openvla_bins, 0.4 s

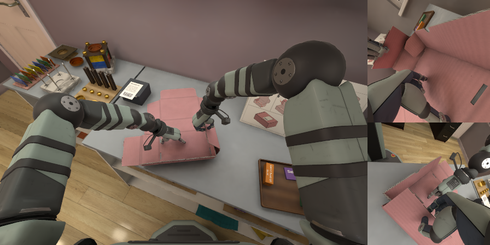R 91 30 704, 41 50 76, -91 30 29, 0, tips 14 26 91, 17 39 90, 6 37 53, -9 36 47. L -47 92 795, -2 48 88, -100 2 -3, 61, tips 12 11 102, 13 -90 103, 5 -36 62, -8 -34 55. Base. Head 0 54. Camera 710, 0 -58 -81

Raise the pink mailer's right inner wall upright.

148 126 129 127 115 138 0 127 121 132 126 136 136 128 128 128 128 128 128 128 128 128 128 128 128 148 128 128 128 128 128 128 128 128 128 128 128 128 128 128 128 128 128
